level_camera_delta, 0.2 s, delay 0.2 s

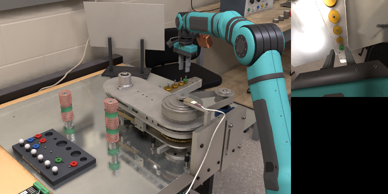R 182 593 1495, 0 100 0, -64 0 77, 31. Base. Camera 730, 0 45 90, 100 0 0

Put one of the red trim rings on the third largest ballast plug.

R435452412500500500500 B500500500
